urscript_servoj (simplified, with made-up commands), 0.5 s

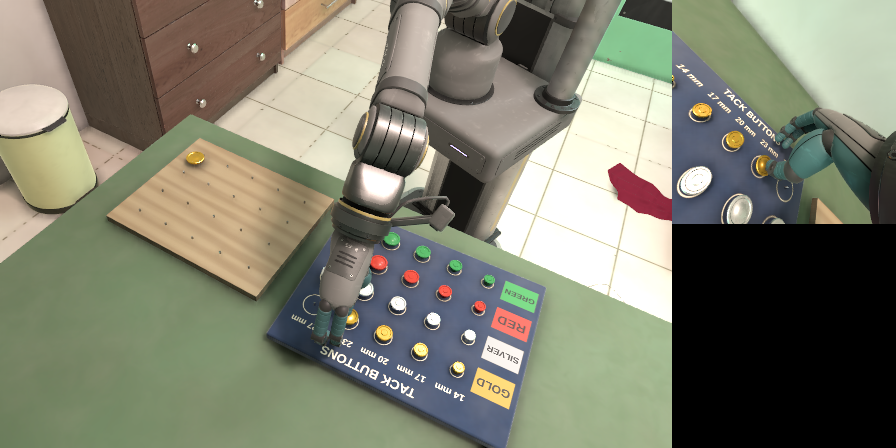R joints -8 54 33 58 -42 38 24, 633 275 36, 2 2 -100, 93 36 3, 27, tips 12 20 103, 20 59 105, 6 60 105. Torso joints 450. Base. Camera 863 470 553, -48 -45 -75, -74 66 7
servoj([-0.1458, 0.9431, 0.5724, 1.0111, -0.7361, 0.6665, 0.4270])
rq_move(169)
set_thumb([0.012, 0.020, 0.103])
set_index([0.020, 0.059, 0.105])
set_middle([0.006, 0.060, 0.105])
set_torso([0.450])
set_base([0.000, 0.000, 0.0000])

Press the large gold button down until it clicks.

servoj([-0.1174, 0.8818, 0.5828, 1.0436, -0.7182, 0.6881, 0.4164])
rq_move(141)
set_thumb([0.014, 0.015, 0.105])
set_index([0.020, 0.062, 0.105])
set_middle([0.006, 0.063, 0.105])
